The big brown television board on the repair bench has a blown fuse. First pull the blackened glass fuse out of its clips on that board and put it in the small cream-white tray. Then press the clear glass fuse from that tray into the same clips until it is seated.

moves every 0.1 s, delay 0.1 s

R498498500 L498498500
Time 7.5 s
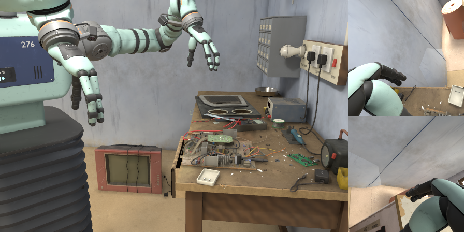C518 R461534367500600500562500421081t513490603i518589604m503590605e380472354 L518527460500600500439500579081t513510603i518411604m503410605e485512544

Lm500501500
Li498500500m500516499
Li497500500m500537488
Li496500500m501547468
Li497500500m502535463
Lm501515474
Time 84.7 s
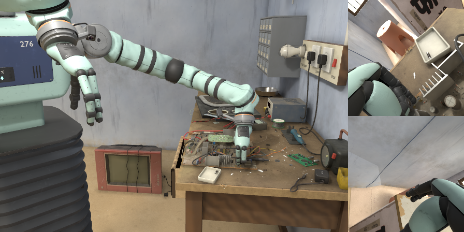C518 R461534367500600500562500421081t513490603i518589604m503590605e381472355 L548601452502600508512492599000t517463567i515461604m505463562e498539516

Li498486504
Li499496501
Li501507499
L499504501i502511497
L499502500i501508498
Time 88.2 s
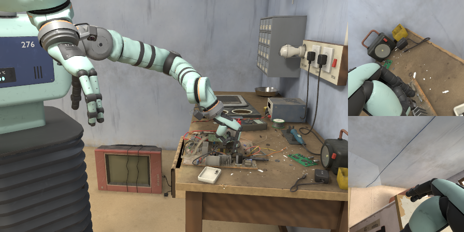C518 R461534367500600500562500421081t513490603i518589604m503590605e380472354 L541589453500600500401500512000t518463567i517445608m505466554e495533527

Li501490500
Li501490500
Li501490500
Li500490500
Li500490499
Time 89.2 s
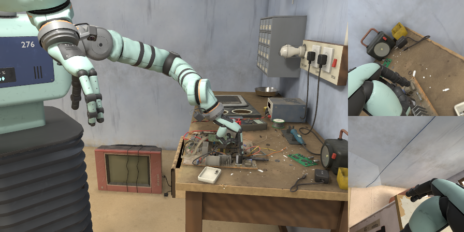C518 R461534367500600500562500421081t513490603i518589604m503590605e380472354 L541593454500600500401500512005t518463567i518424608m505466554e493535528

L500511503
L499508501
L499504500
hold
hold
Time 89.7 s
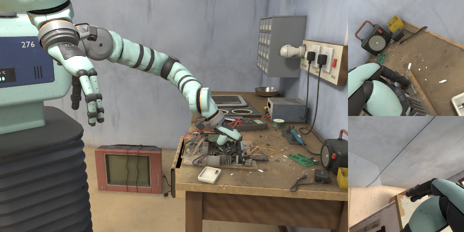C518 R461534367500600500562500421081t513490603i518589604m503590605e380472354 L542598456499600500401499511007t518463567i518422607m505466554e493537527

L497498501500500502500
L495497501500500505500
L495496501501500507500
L495496501501500507500
L495497501501500507500
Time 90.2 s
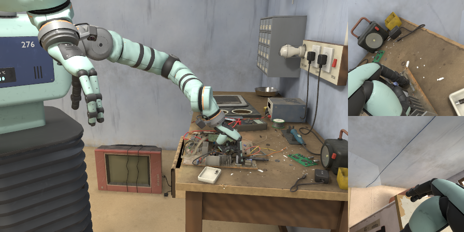C518 R461534367500600500562500421081t513490603i518589604m503590605e380472354 L540598456493600501401493511007t518463567i518422607m505466554e493536527

L496497501501500506500
L497497501500500504500
hold
L498498500
hold
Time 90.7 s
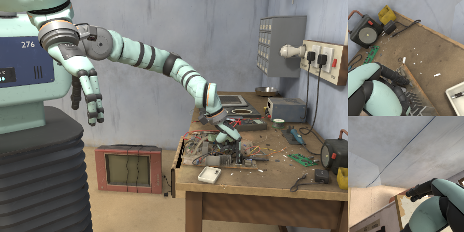C518 R461534367500600500562500421081t513490603i518589604m503590605e380472354 L539597456484599501402484511007t518463567i518422607m505466554e494534526

hold
L499499500
L499501500
L499501500
L499500500
Li500490497
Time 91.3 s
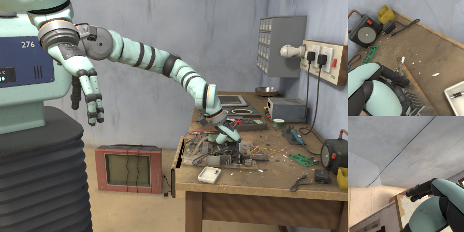C518 R461534367500600500562500421081t513490603i518589604m503590605e380472354 L539598456484599501402484511007t518463567i518422607m505466554e494535526

hold
hold
hold
L499500501
hold
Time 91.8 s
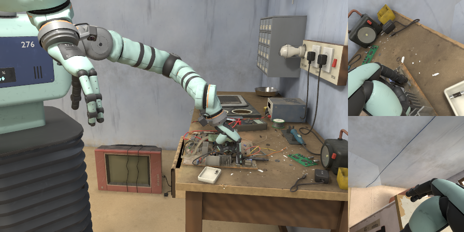C518 R461534367500600500562500421081t513490603i518589604m503590605e380472354 L539598456484599501402484511009t518463567i518416606m505466554e494535526

L498500500
L498501500
hold
L499500501
hold
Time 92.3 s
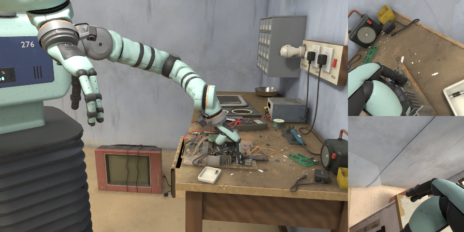C518 R461534367500600500562500421081t513490603i518589604m503590605e381473354 L538599456485599501402485511010t518463567i518415606m505466554e494535526

hold
hold
L499498501
L499496501
L498495501
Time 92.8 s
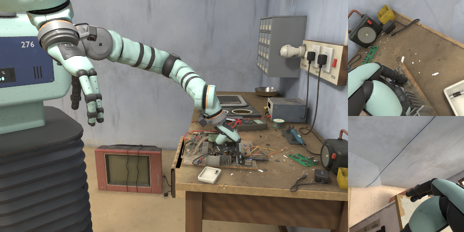C518 R461534367500600500562500421081t513490603i518589604m503590605e381473354 L539598456484599501402484511010t518463567i518415606m505466554e494535526

L497494501
L496493501i500496499
L495493501
L496495501
hold
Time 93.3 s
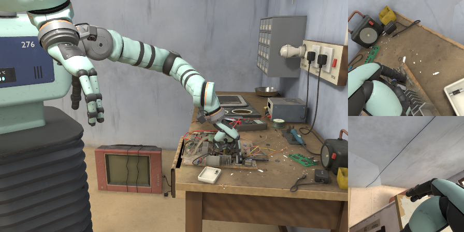C518 R461534367500600500562500421081t513490603i518589604m503590605e380472354 L537596457484599501402484511012t518463567i518412604m505466554e494533527

hold
Li500499500
Lt505496503i501494497m500501505
Lt517482507i502485492m499497528
Lt524471505i503475484m499462551
Lt524464497i503472478m499412532
Lt514465487i502484486m499410502
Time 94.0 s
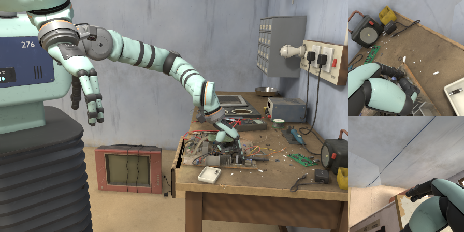C518 R461534367500600500562500421081t513490603i518589604m503590605e380472354 L537596457484599501402484511008t538442576i520393594m504451598e494533527

Lt505476485i501493493m499428484
Lt500489490i501497497m499469487
Lt497498500i501498498m500504502
R498498501 Lt497506509i502508507m500541516
Lt492513514i502515512m501578495
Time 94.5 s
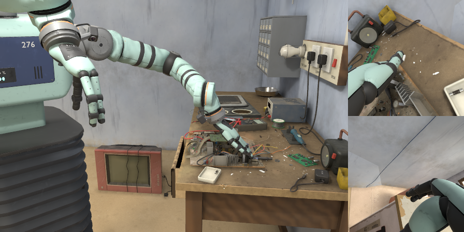C518 R462534367499600500562501421081t513490603i518589604m503590605e381472354 L538597457484599501402484511019t549414563i522382584m503384596e494533527

Lt484517514i502518513m501575461
L498498500t483514509i501514508m500548451
R499499500 Lt487509504i501508505
Lt494503500i500507504
Lt498502501i499506503m500500494
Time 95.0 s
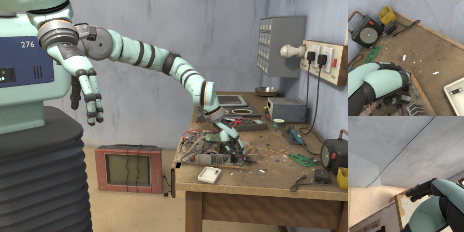C518 R461534367500600500562500421081t513490603i518589604m503590605e380472354 L537596457484599501402484511000t529433579i525402600m504467558e494533527

L498497500t500502500
L498490500500500498500t500502500
L499484500500500496500
L501481500499498492500
L503481500497495489500
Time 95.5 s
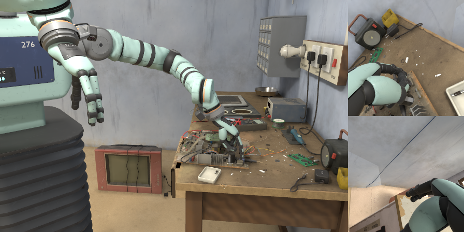C518 R461534367500600500562500421081t513490603i518589604m503590605e380472354 L537593457487599501401487511000t528435579i524408602m504467554e494531528

L503484500497493487500
L504487499498493486500
L504489498498493486500
L504490498498493487500
L502493499499496492500
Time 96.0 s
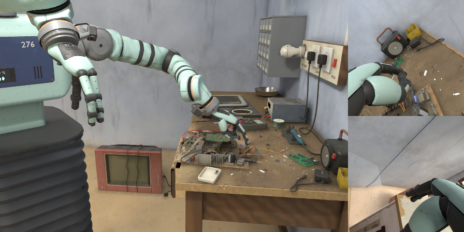C518 R461534367500600500562500421081t513490603i518589604m503590605e380472354 L541586456511599496401511499000t528435579i524408602m504467554e493532529

hold
hold
hold
Lt501499500i500498499m500500501
Lt508495499i500490495m500502512
Lt515489495i499484491m500483543
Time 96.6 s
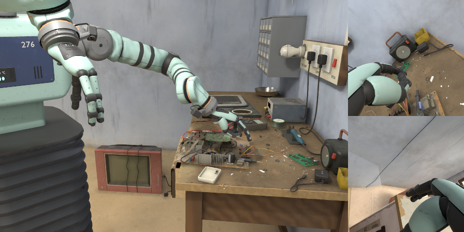C518 R461534367500600500562500421081t513490603i518589604m503590605e380472354 L542584455518598496402518496000t528434579i524407602m504467555e493534529

Lt517484489i499478484m499437548
Lt512483484i499484487m499409520
Lm499426493
Lt500493491i500494494m500465484
Lt499498498i499499499m500492494
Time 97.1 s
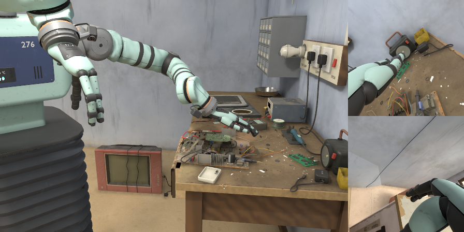C518 R461534367500600500562500421081t513490603i518589604m503590605e380472354 L542584455518598496402517496020t549414564i523383585m503381595e493534529

Lt501506504i494517514m500516509
Lt497518510i492545525m500557511
Lt488530511i493568519m501579483
Lt477537503i497558507m502563461
Lt476533496i500533499m502528462
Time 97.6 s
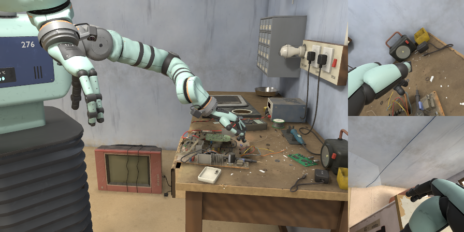C518 R461534367500600500562500421081t513490603i518589604m503590605e380472354 L542584455518598496402517496000t540434574i513435608m504450592e493534529

Lt483522496
Lt491509496i500504499m500501493
Lt496504498
L499503501499500498500t498502498i500503499m500500499
L498511501497500494500i500503499
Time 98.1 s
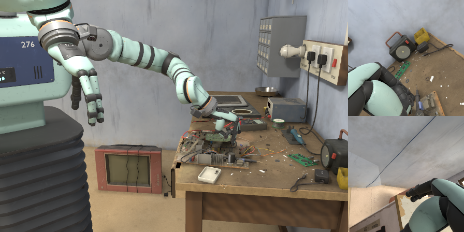C518 R461534367500600500562500421081t513490603i518589604m503590605e380472354 L542584455518598496402518496000t519461568i514456606m505463562e493534529

L498517501497499491500i500503499
L498519501497500490500e491518500
L497518501497500491500i500501500e493515499
L497516500499500494500
L498514500
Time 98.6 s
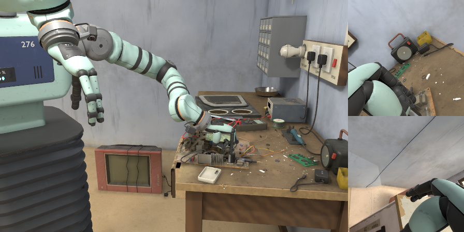C518 R461534367500600500562500421081t513490603i518589604m503590605e380473354 L542596456533594491406533494000t518462568i514459605m505463563e488543529

L499510500
L499505500501500500500
hold
hold
L498500501
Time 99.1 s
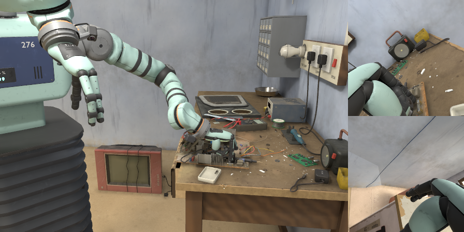C518 R461534367500600500562500421081t513490603i518589604m503590605e380473354 L542599455533594492406533494000t518463567i514460605m505463563e488545528

L498501501
L498501500
L498501500
hold
hold
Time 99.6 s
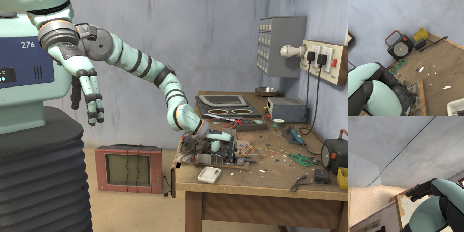C518 R461534367500600500562500421081t513490603i518589604m503590605e380473354 L541600456533594492406533494000t518463567i514460605m505463563e487546528

hold
L498498500
hold
L498499500
L499500500
L499501500
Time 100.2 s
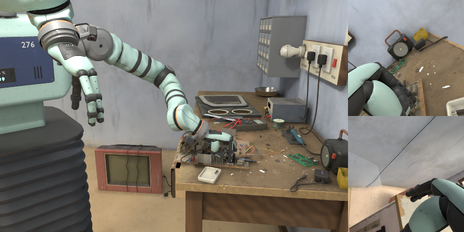C518 R461534367500600500562500421081t513490603i518589604m503590605e380473354 L541600456533594492406533494000t518463567i514460605m505463563e487546528

L499501500
hold
hold
L499499501
L498498501i500501500
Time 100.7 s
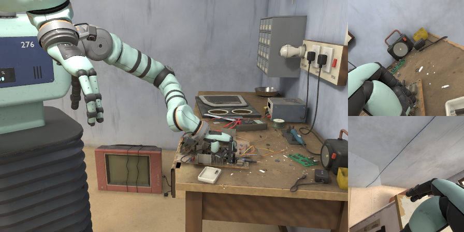C518 R461534367500600500562500421081t513490603i518589604m503590605e381473354 L541601455534594492406533494000t518463567i514459605m505463563e487547528

L498497500500500497500
L497497500500500494500
L497497500500499494500
L497498500500499495500
L498499500
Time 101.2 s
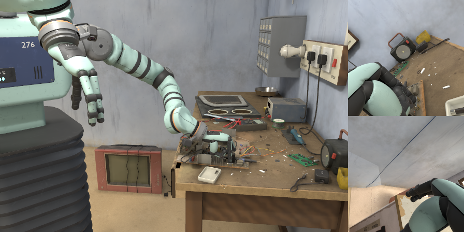C518 R461534367500600500562500421081t513490603i518589604m503590605e380473354 L541600456539592492408539494000t518463567i514460605m505463563e486549528

L499501501
L499501500
L499502500
hold
hold
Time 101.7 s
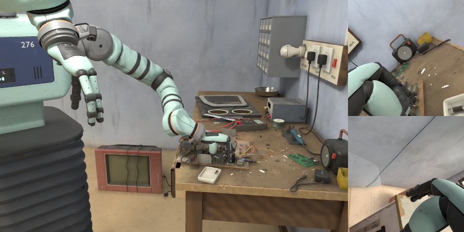C518 R461534367500600500562500421081t513490603i518589604m503590605e381473354 L541601455542591492409541494000t518463567i514459605m505463563e485550528

hold
hold
hold
L499499501
L499497501
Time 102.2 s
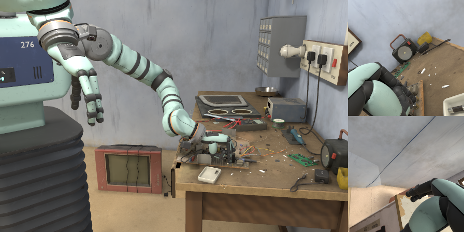C518 R461534367500600500562500421081t513490603i518589604m503590605e381473354 L541601455542591492409541494000t518463567i514459605m505463563e485550528

L498496500
L497496500
L497497500
L497498500
L497499500
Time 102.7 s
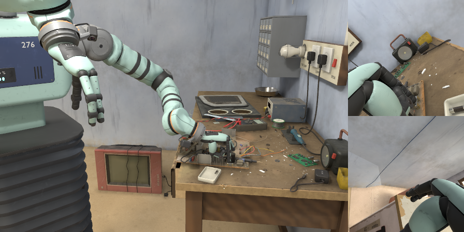C518 R461534367500600500562500421081t513490603i518589604m503590605e380473354 L540600456541591492409541494000t518463567i514460605m505463563e485550528

L498500500
L499501500
L499502500e502499497
hold
hold
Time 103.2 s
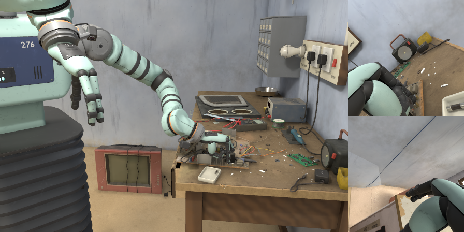C518 R461534367500600500562500421081t513490603i518589604m503590605e380472354 L540601455541591492409541494000t518463567i514460605m505463563e485550528

hold
hold
hold
hold
L500502500
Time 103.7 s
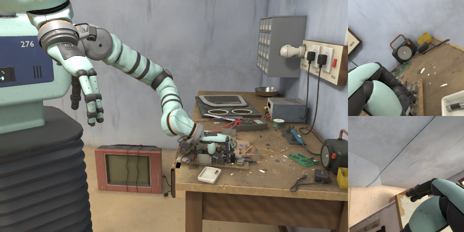C518 R461534367500600500562500421081t513490603i518589604m503590605e381472355 L540601455542591492409541494000t518463567i514459605m505463563e485550528

L501504500
L501505500
L500506500
hold
hold
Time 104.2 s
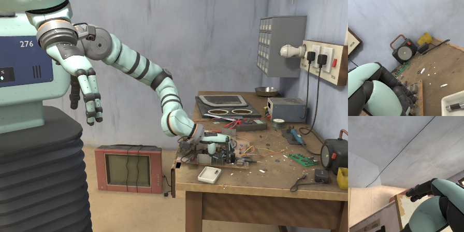C518 R461534367500600500562500421081t513490603i518589604m503590605e381473355 L540601455542590492409542494000t518463567i514460605m505463563e485550528

L501507501
L501508501i500501500
L501509501i500501500
L502510501
Lt499501500
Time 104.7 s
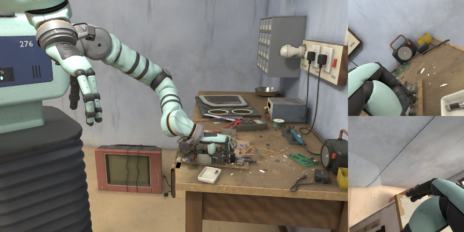C518 R461534367500600500562500421081t513490603i518589604m503590605e381473354 L540601455542590492409542494000t518463567i514459605m505463563e485550528

Li500502499
hold
L501510500i500501500
Li500503499
hold
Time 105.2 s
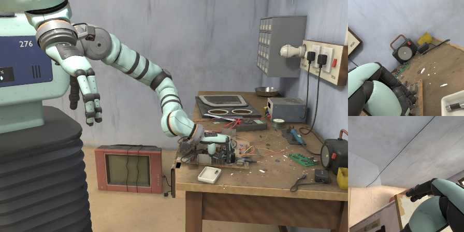C518 R461534367500600500562500421081t513490603i518589604m503590605e381473354 L540601455542590492409542494000t517463568i514460605m505463563e485550527

L501509501i500501500
L501506501
L500503501
L499500501
L499497501500500500500t500499500
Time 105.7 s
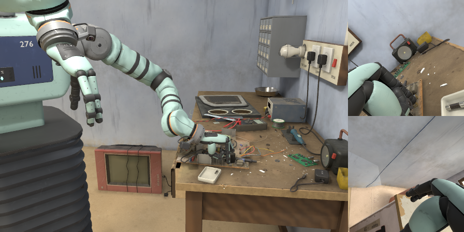C518 R461534367500600500562500421081t513490603i518589604m503590605e381473354 L540601455542591493409541494000t517463568i515460604m505463563e485550528

L498493500t501499500
L498488500500501500500
L498481500499502503500i500499500e507485505
L498475499498502507500e510479505
L497469496500501512500e513476502
